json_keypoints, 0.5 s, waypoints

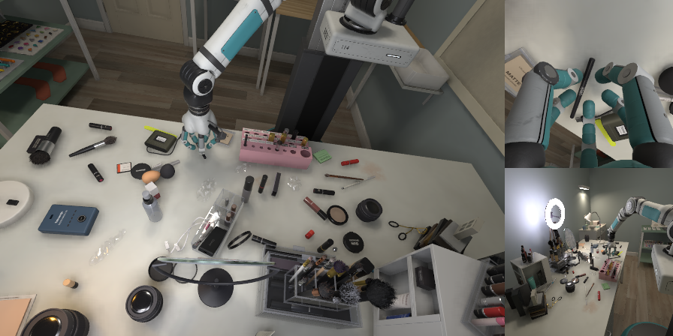R 493 -511 52, 0 0 -100, -5 -100 0, 36, tips 0 -26 147, 25 -8 146, 15 21 147, -15 21 147, -25 -8 147. Base. Camera 1022 -392 661, -60 8 -80, -5 99 14
{"arm": {"points": [493.3, -510.8, 172.2, 494.6, -482.9, 52.1, 491.7, -539.3, 52.3], "thumb": [0.0, -26.2, 146.7], "index": [25.1, -8.1, 146.4], "middle": [15.0, 21.4, 146.8], "ring": [-15.4, 21.3, 146.6], "little": [-24.8, -8.0, 146.7]}, "base": [0.0, 0.0, 0.000]}

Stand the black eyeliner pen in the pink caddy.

{"arm": {"points": [491.3, -515.3, 130.8, 492.1, -486.9, 10.8, 489.8, -543.6, 10.8], "thumb": [0.0, -26.5, 146.8], "index": [25.0, -7.9, 147.2], "middle": [15.1, 21.8, 146.9], "ring": [-16.0, 21.1, 146.8], "little": [-25.1, -8.2, 146.9]}}
